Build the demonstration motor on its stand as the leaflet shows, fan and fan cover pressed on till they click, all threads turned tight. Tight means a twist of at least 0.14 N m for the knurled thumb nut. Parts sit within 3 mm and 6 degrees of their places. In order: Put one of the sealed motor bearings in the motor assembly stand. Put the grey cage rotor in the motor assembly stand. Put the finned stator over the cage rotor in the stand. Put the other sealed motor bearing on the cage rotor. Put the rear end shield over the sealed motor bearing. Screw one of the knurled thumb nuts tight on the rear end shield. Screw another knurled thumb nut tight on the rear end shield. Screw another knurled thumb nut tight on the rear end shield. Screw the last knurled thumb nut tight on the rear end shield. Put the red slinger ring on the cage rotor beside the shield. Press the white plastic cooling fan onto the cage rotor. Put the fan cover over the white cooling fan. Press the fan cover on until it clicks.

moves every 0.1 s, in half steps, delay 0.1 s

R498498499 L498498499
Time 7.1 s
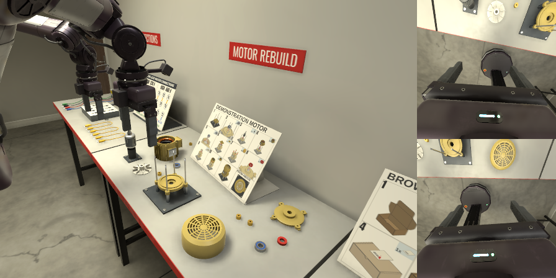C525 R459565391500600500570500429110e452486316 L394583476500600500570500429110e320497477

R498494499 L498494499
R497482497e502482504 L498480499e504482501
R497464497e502464504 L498464499e504464501
R498452499e500454506 L497452497e503456500
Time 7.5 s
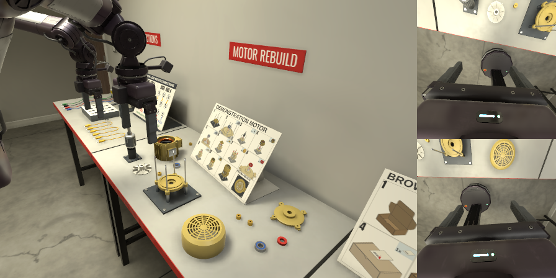C525 R459562391500600500570500429110e452484316 L394579476500600500570500429110e320495476

R498448499e498454506 L497448497e504456498
R497452497e499456504 L498452499e504458498
R498458499e500458506 L498460499e506460500
R498462499e503460505 L498462499e504462501
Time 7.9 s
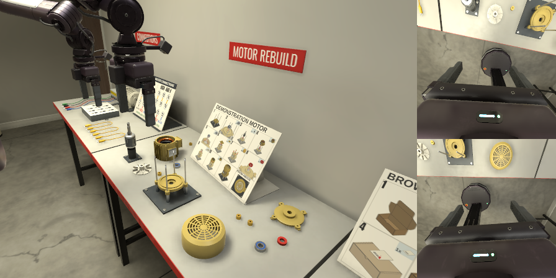C525 R459550391500600500570500429110e451472316 L394568476500600500570500429110e320483476

R498468499e506462505 L498468499e506464502
Re506476505 L497484497e506476502
hold
hold
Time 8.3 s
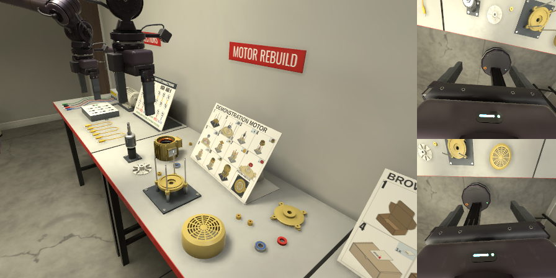C525 R459546391500600500570500429110e452467316 L394564476500600500570500429110e320478477

hold
R497496497
hold
R500498497
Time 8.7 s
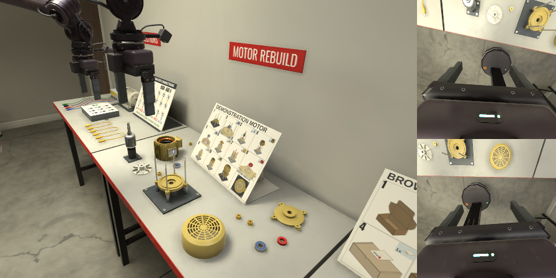C525 R459546391500600500570500429110e452467316 L394564476500600500570500429110e320478477

R504496495
R508494494503502500500
R514492491506504500500
R520492486506504500500e495502482
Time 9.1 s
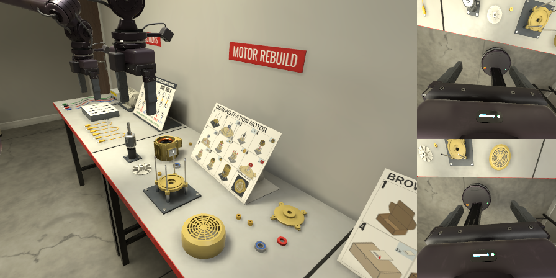C525 R460546391500600501569501428110e452467315 L394564476500600500570500429110e320478477

R524490481506506500500e493502478
R528486477508506499500e495506472
R532486475510506501500e495510466
R535488472510508501500e492514464
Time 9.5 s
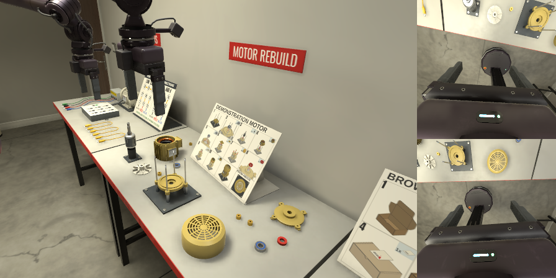C525 R468543386500600508566506425110e450470306 L394564476500600500570500429110e320478477

R538490469513508501500e492518461
R537490466514508502500e493522457
R537492463514508502500e493528457
R536498462516506503500e493534457
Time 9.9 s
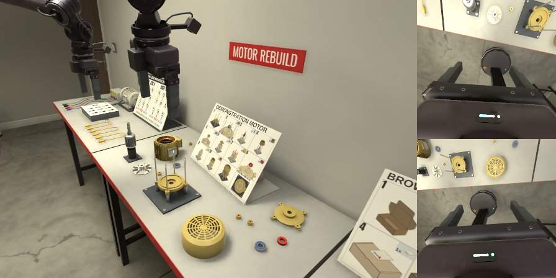C525 R475541380499599517561514422110e449473298 L394564476500600500570500429110e320478477

R533502465517504504500e496538456
R530508468517502504500e499542459
R526514470519500506500e500548460
R521520476520498507500e503556463
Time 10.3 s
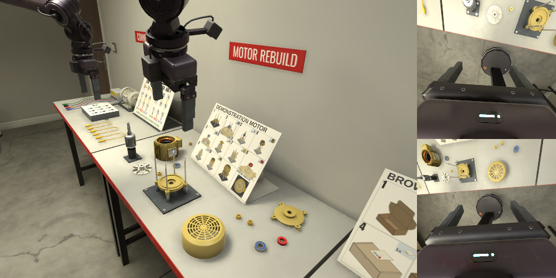C525 R483543373495595531559527424110e448483287 L394564476500600500570500429110e320478477

R516526485520496507500e508560470
R509532492520494507500
R503536503520490507500e516564488
R498538514519486506500e522566496
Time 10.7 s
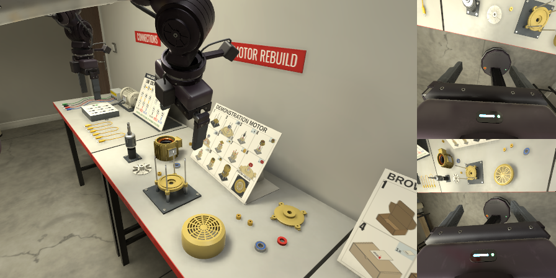C525 R487549370488588546559543432110e449497280 L394564476500600500570500429110e320478477

R492540525519482506500e526566501
R484540537519478506500e530564511
R479540545517474502500e537564522
R472538553516472500500e540562533
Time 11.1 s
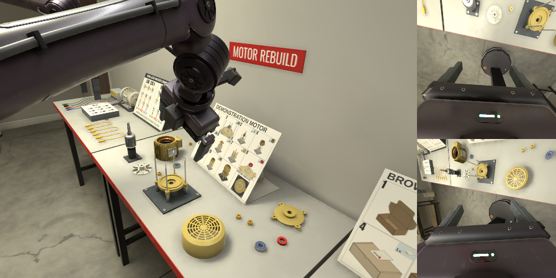C525 R486558377476580556566555449110e453511279 L394564476500600500570500429110e320478477

R466534560514468499500e541556541
R463532563513466498500e543546548
R459528565511466494500e543532554
R459522565508464491500e542520561 Le504502501
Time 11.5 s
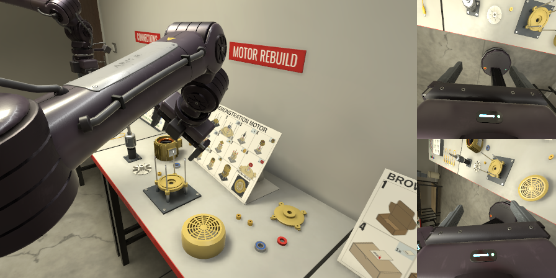C525 R479566390463574556577558474110e462522288 L394564476500600500570500429110e320478477

R459522560505462488500e541508565
R458518557503460484500e542500571
R462518549502462483500e534486567
R467518540499464480500e530480566
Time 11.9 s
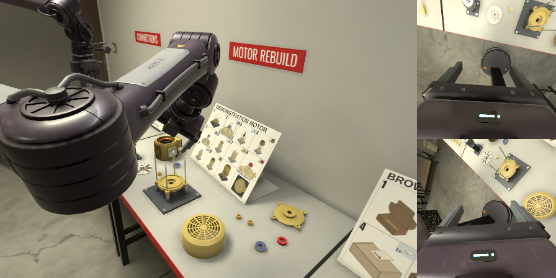C525 R471572403455576546586551500110e471524301 L394564476500600500570500429110e320478477

R475514534497464479500e526468568
R483512525496466478500e520460562
R491510519495468475500e514458557
R499510513493470475500e511456555
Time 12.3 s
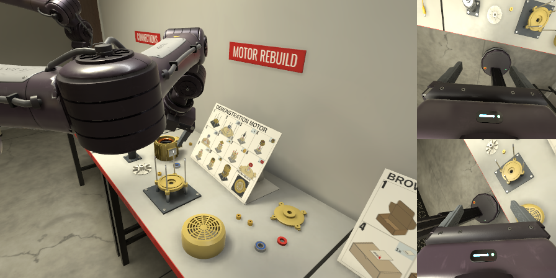C525 R467575411457584532590537523110e476518314 L394564476500600500570500429110e320478477

R508508507491474474500e504450556
R516504500491476474500e499448547
R522498496490478475500e496450544
R526496491490480475500e493452542
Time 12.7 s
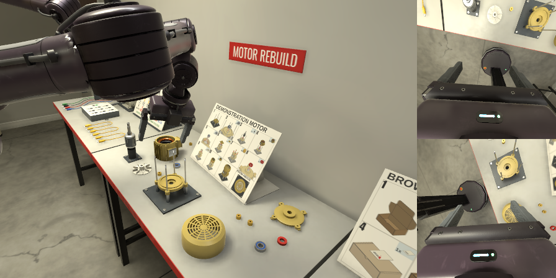C525 R469577412469593519589521540110e477507324 L394564476500600500570500429110e320478477

R529494491490482475500e490452536
R532490488490486478500e488454532
R532488488492488479500e488458526
R530486487490490481500e487464524
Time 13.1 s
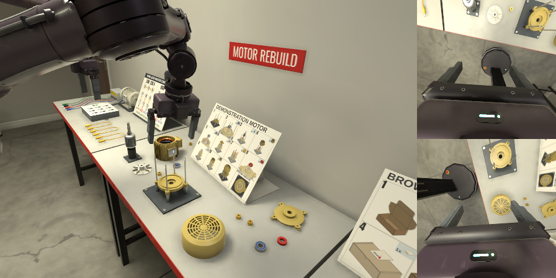C525 R477575410485598508586509550110e474497331 L394564476500600500570500429110e320478477

R529486485492492482500e486468522
R525486487493492486500e487472518 L498498499
R519488490495494490500e490478515
R515490492497496492500e492484515
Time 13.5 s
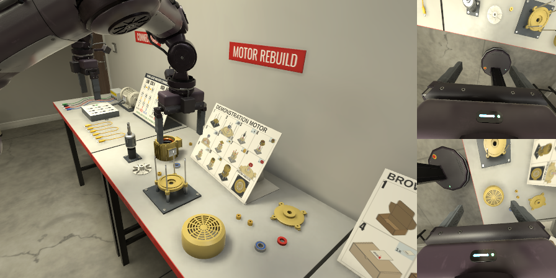C525 R483572407496600502583502555110e472489334 L394564476500600500570500429110e320478477

R511492494498498493500e495490512
R505496494498500496500
hold
hold
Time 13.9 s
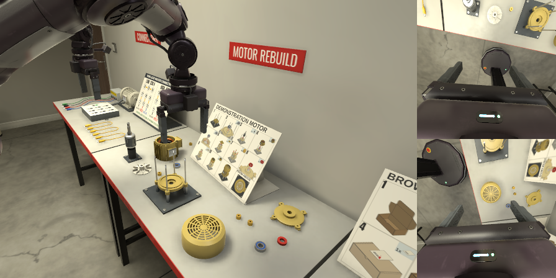C525 R486571406500600500583500556110e470487335 L394564476500600500570500429110e320478477

hold
hold
hold
R494496498
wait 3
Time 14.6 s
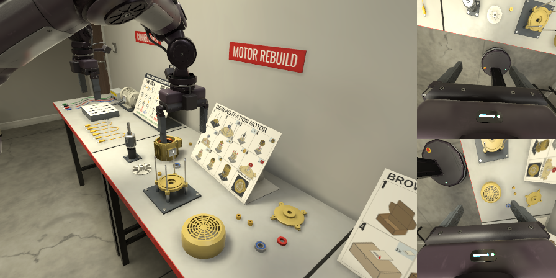C525 R485571406500600500583500556110e470487334 L394564476500600500570500429110e320478477

B502500500
B508499500
B516498500
B523498500
B529497500
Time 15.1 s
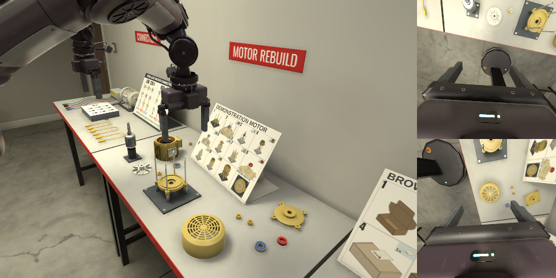C525 R487571408500600500583500556110e473487337 L396563478500600500570500429110e323478479

B535496500
B540496500
B543496500
B544495500
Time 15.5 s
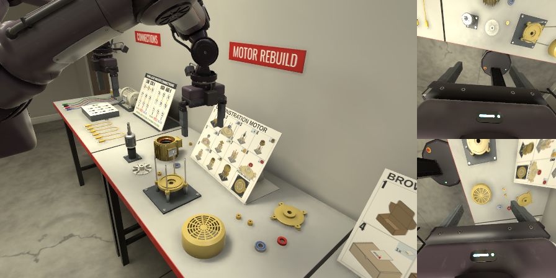C525 R500571418500600500583500556110e485487347 L409564488500600500570500429110e335478488

B544495500
B543496500
B540496500
B537496500
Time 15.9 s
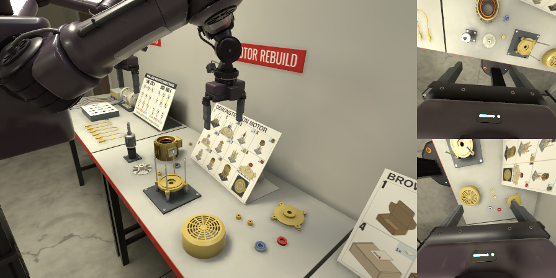C525 R515571430500600500583500556110e500487358 L424564500500600500570500429110e350478500

B533497500
B527498500
B519498500
B512498500
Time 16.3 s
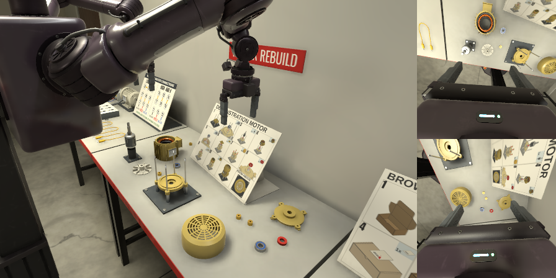C525 R527571440500600500583500556110e512486367 L436564509500600500570500429110e361478510

hold
hold
hold
hold
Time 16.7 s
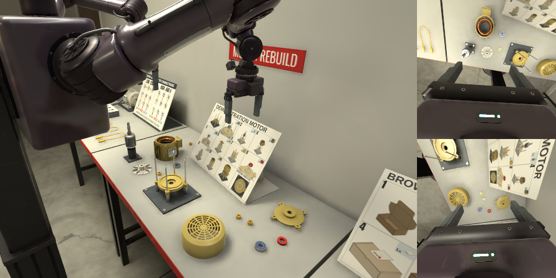C525 R529571441500600500583500556110e514486369 L438564511500600500570500429110e364478512

hold
hold
hold
hold
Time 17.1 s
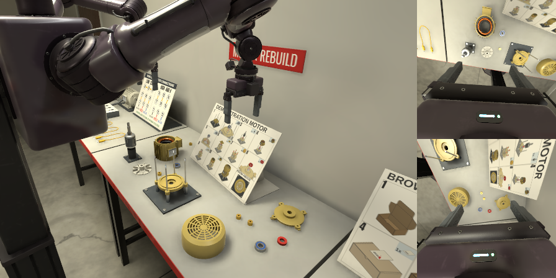C525 R529571441500600500583500556110e514487369 L438564511500600500570500429110e364478512

hold
hold
L505520497500512500500
L517546496500526500460
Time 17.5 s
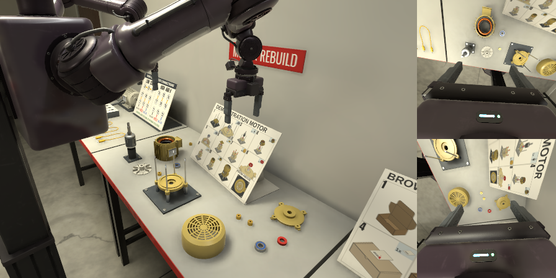C525 R529571441500600500583500556110e514487369 L438564511500600500570500429110e364478512

L528572492500540500460
L535592491500552500460e560540523
L537604488500558500500e564562530
L540608487500560497500e568570525
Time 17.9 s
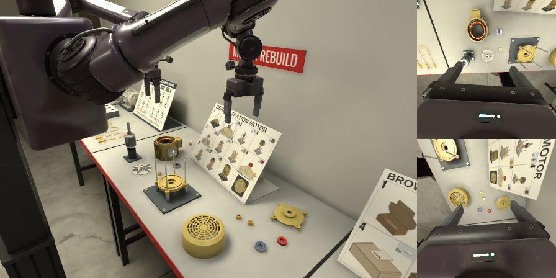C525 R529571441500600500583500556110e514487369 L444579510499600500546500411110e374484515

L540610487500562497460e569572518
L540610487501564498473e573566508
L540610487501562498500e578560496
L540612487501560498500e573570492
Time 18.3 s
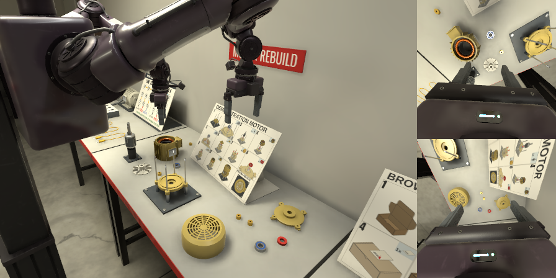C525 R529571441500600500583500556110e514486369 L453604507499600500501500400070e389498519

L538612490501558498500e565578490
L532612491500554497500e553586488
Re501504508 L528610492500546497500e550586482
L521602494501534498500e542584479
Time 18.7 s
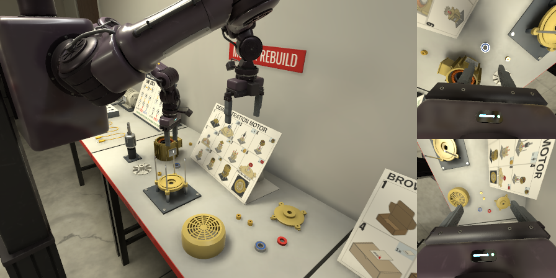C525 R529571441500600500583500556110e514487369 L462629505500600500458500409054e403515517

L512580495501520498500e527570481
L503556497500510500500
L500528500
hold
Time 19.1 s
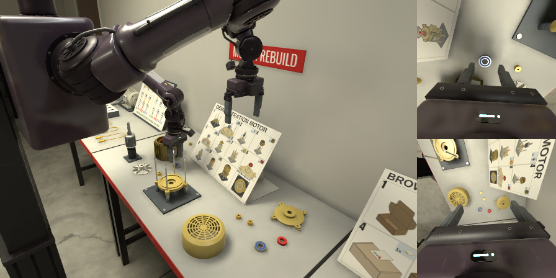C525 R529571441500600500583500556110e514487369 L466647504499600500442499418054e409529513

L497498500501500498500
hold
hold
hold
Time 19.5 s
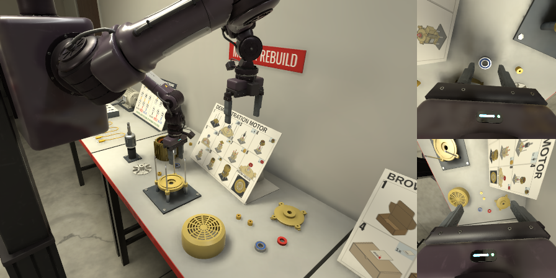C525 R529571441500600500583500556110e514487369 L466648504500600500442500419054e410530513

hold
L496498502
L494498500
hold
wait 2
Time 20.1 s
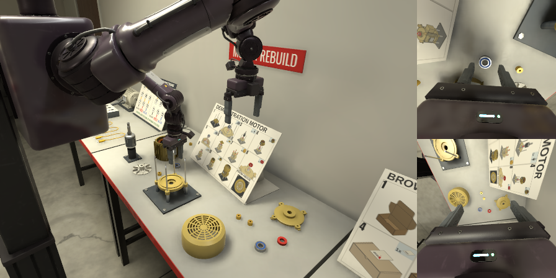C525 R529571441500600500583500556110e514487369 L465648504500600500442500419054e409530513

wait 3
L500514503
L502530504498500499500
L502532501e502538491
L500524500e501534493
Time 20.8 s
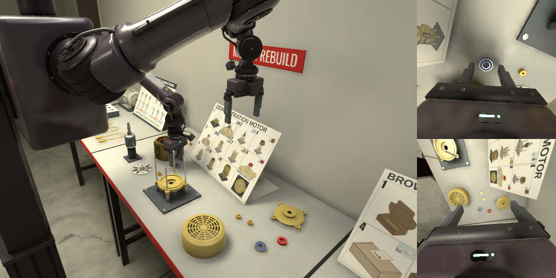C525 R529571441500600500583500556110e514487369 L466653505500600500442500419054e410532512

L496512499e505518494
Le503508497
hold
L497500500500500500460
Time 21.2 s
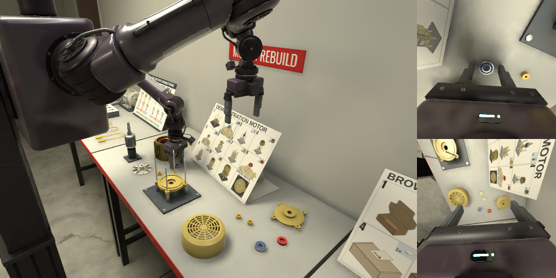C525 R529571441500600500583500556110e514487369 L466655505500600500442500419054e409536511

L499500502500500500460
L498498499500500500460
hold
L497498500501500498460
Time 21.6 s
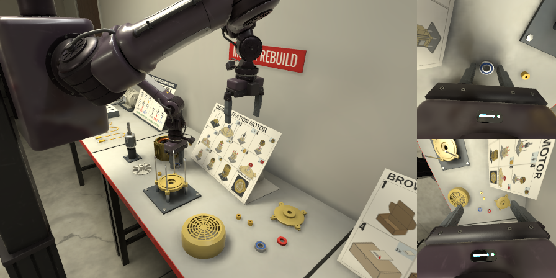C525 R529571441500600500583500556110e514487369 L466655505500600499442500419042e409537511

L497498500501500498465
L497498500500500500500
hold
hold
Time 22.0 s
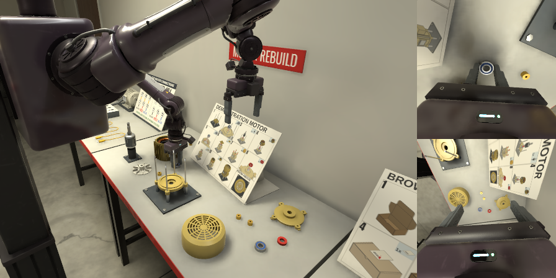C525 R529571441500600500583500556110e514487369 L466655505500600500442500419033e409537511

hold
L495472496
L491442489500502500500
L481418473500504500500
L468406451500508500500e473438522
